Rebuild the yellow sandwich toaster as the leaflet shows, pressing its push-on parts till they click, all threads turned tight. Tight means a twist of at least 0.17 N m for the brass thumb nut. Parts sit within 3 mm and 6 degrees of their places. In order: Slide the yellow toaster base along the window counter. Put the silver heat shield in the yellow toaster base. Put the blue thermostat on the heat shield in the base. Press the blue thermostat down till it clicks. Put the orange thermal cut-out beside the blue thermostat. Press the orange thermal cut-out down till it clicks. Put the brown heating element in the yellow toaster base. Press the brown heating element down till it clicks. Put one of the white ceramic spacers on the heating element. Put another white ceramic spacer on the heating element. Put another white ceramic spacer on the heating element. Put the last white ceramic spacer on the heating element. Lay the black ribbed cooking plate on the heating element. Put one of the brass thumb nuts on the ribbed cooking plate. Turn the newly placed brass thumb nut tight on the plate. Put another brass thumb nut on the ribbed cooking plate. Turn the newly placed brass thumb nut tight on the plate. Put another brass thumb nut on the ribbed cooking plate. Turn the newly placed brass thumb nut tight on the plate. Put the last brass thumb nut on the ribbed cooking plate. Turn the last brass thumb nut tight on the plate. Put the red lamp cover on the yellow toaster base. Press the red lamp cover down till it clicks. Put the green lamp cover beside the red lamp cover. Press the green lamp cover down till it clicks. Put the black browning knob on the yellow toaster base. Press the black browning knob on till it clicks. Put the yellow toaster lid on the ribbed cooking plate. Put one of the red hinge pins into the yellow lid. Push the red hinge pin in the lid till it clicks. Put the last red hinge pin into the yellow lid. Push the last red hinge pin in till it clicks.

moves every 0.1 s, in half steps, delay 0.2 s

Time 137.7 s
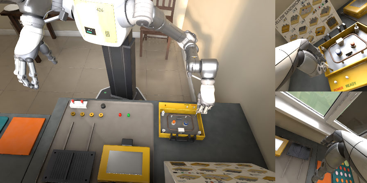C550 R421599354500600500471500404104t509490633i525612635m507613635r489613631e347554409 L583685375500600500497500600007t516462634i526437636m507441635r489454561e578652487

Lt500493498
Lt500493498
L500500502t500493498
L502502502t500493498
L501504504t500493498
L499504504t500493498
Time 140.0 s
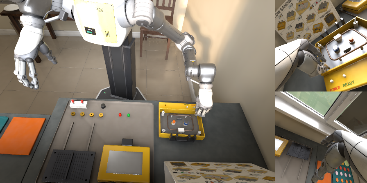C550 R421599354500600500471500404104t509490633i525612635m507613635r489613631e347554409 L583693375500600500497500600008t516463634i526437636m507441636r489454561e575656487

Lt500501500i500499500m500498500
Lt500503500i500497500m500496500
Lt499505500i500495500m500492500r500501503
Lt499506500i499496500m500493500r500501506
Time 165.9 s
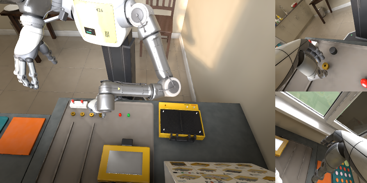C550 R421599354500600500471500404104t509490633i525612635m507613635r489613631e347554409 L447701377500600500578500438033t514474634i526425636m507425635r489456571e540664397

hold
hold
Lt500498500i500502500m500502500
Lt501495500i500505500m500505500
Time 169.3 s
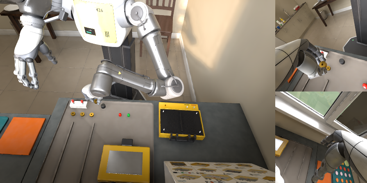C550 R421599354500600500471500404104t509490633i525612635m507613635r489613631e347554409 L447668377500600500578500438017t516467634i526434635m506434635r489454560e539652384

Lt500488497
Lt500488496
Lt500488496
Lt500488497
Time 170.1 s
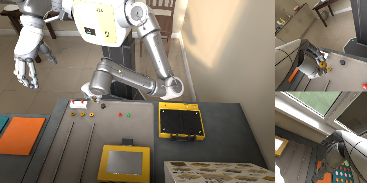C550 R421598354500600500471500404104t509490633i525612635m507613635r489613631e347554409 L447666377500600500578500438017t516467634i526434635m506434635r489454560e539651383

Lt499488497
Lt499488497
L502500498500496500500t499488497
L510502487500486500500t499488497e508510513
L523506471500470500500t499488497e518518527
L537510457500454500500t499488497e530526541
L555514444498440500500t499488496e540532555
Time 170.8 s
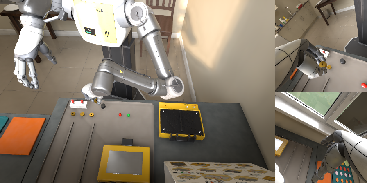C550 R421598354500600500471500404104t509490633i525612635m507613635r489613631e347554409 L449667373500600501585500447017t516467634i526434635m506434635r489454560e542653387

L573516432498424500500t499488496e546536568
L597520424500410500500t499488497e550538582
L626522418500394498500t499488497e554538597
L654522420498380498500t499489497e553534607
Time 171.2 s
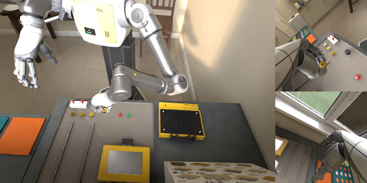C550 R421599354500600500471500404104t509490633i525612635m507613635r489613631e347554409 L464671358499600501600501499017t516467634i526434635m506434635r489454560e552660401

L681520428498368498500t499488497
L699516443498364498500t499488497
L704508460497368495500t499488497e539508587
L704500478499376496500t499489497e540492569
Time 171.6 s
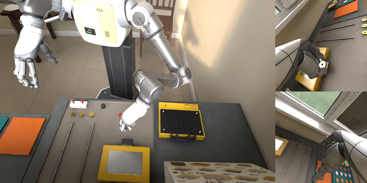C550 R421598354500600500471500404104t509490633i525612635m507613635r489613631e347554409 L496675344498600502569500572017t516467634i526434635m506434635r489454560e560665419

L699490494499382496500t499489497e539484552
L693480509499390496500t498489497e535478538
L683472524499398494500t498489497e535472525
L667466531501408494500t498489497m501506497e536468518
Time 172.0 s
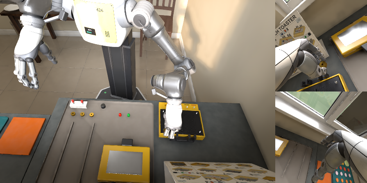C550 R421599354500600500471500404104t509490633i525612635m507613635r489613631e347554409 L545674340497600500477499597017t516467634i526434635m506434635r489454560e571664437

L644462536501422496500t498489497e531468509
L612464533499438496500t498489497e526472504
L573472525501460496500t498489497m500505498e518480501
L534484513500480498500t498488497e509488497
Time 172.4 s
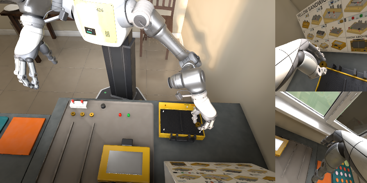C550 R421598354500600500471500404104t509490633i525612635m507613635r489613631e347554409 L573669345498600499431499572017t516467634i526435635m507434635r489454560e576659440

L509492505500494498500t498488497e503496496
Lt498488497
Lt498488497i498506498
Lt498488497
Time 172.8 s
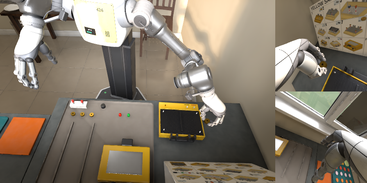C550 R421599354500600500471500404104t509490633i525612635m507613635r489613631e346554409 L580666348499600499422500562017t516467634i526435635m507434635r489454560e578656441

Lt498488497
Lt498488496
L498496502t498488496
Lt498488496
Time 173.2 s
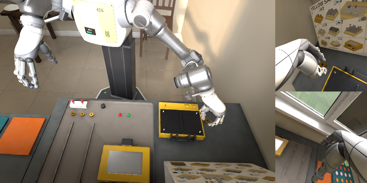C550 R421598354500600500471500404104t509490633i525612635m507613635r489613631e347554409 L580666348500600499422500562017t516468634i526435635m507434635r489454560e578656441

Lt498488497
Lt498488497
Lt498488497
L499502504t498488497
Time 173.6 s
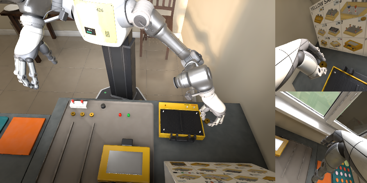C550 R421599354500600500471500404104t509490633i525612635m507613635r489613631e347554409 L580666347500600500422500562017t516468634i526435635m507434635r489454560e578656441

L497520504t498488497
L497544504t498488497
L499570504t498488497
L499584504t498488497
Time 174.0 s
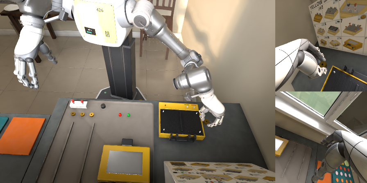C550 R421598354500600500471500404104t509490633i525612635m507613635r489613631e347554409 L580669347500600499422500562017t516468634i526435635m507434635r489454560e578657442

L499574504t498488496e484522524
L497554504t498488496e489514517
L497528504t498488496
Lt498488497
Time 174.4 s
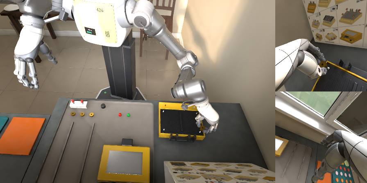C550 R421599354500600500471500404104t509490633i525612635m507613635r489613631e347554409 L580686348500600500422500562017t516467634i526435635m507434635r489454560e574662447

Lt498488497
Lt498488497
Lt498488497
Lt498488497
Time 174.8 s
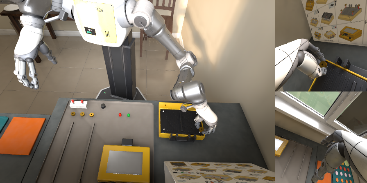C550 R421599354500600500471500404104t509490633i525612635m507613635r489613631e347554409 L580688348500600500422500562017t516468634i526435635m507434635r489454560e574663449

Lt498488497
L500500502t498488497
L502502500t498488497
L500504500t498488497
L498502502t498488496
L497502504t498488496
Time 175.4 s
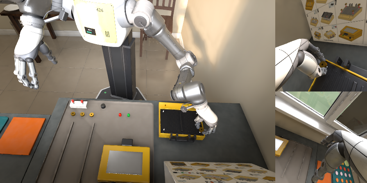C550 R421598354500600500471500404104t509490633i525612635m507613635r489613631e347554409 L581689348500600500422500562017t516468634i526435635m507434635r489454560e573664448

L499502504t498488496
L500504502t498488497
L500504502t498488497
Lt498488497
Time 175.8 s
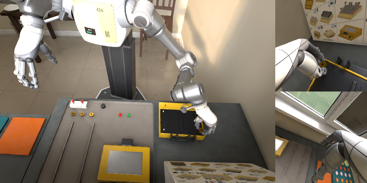C550 R421598354500600500471500404104t509490633i525612635m507613635r489613631e347554409 L581690348500600500422500562017t516467634i526435635m507434635r489454560e573664449

Lt498488497
Lt498488497
Lt498488497
L498498502t498489497i499505498
L498504502t498490498i499505499m499504499
L500508502500510500500t498491498i499504499
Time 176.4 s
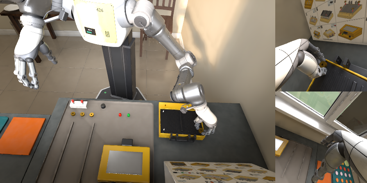C550 R421598354500600500471500404104t509490633i525612635m507613635r489613631e347554409 L581691348500600500422500562017t516468634i526435635m507434635r489454560e573664449

L500506502500552500500t498492498
L500502502500596500500t497493498m500503499r500500501e565428563
L499502504500616500500t497493498i500503499
L499502504498616502500t497493498r500501502
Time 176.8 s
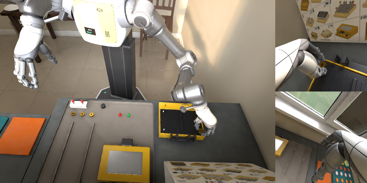C550 R421599354500600500471500404104t509490633i525612635m507613635r489613631e347554409 L581692347500600500432500574017t515468634i525435635m506434635r489454560e576662453

L500500502498612502500t498493498
L500500502500602502500t498494499m500502499e558378475
L500494502500568502500t499498500i500501500m500501500
L499488504498526502500t500499500i500499500m500499500r500499499
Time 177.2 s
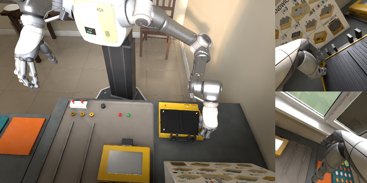C550 R421598354500600500471500404104t509490633i525612635m507613635r489613631e347554409 L581692347500600500510500599018t516468634i526434635m507434635r489454562e592637460

L499484504498476502500t500500499
L497484504500432500500i500499500m500499500e476560525
L495484503500406500500t500501500i500499500m500499500e457598518
L498490502498392498500t499503501i499498500m500497500e440616495
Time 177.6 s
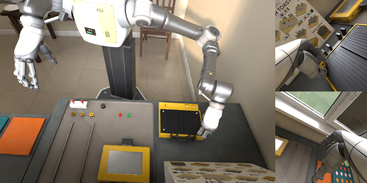C550 R421599354500600500471500404104t509490633i525612635m507613635r489613631e346554409 L581691347500600500531500595020t515469634i526433636m507433635r489454561e596628458

L498496500498386498500i500496500m500496500r500501501
L496498499500384498500t500501500i500496500m500496500r500502505
L498498500500384498500i500498500r500501506
L498498502500384498500r500501506
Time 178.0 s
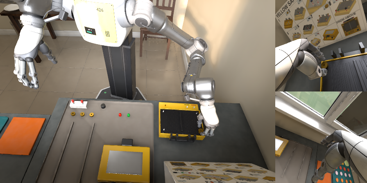C550 R421598354500600500471500404104t509490633i525612635m507613635r489613631e346554409 L581689348500600500457500591025t515471635i526430636m507430635r489454561e585650458

L496498501502400498500r500501505e434550399
L494500501502428498500r500501504
L496500501502450498500e474508445
L496498499502460498500e546440461
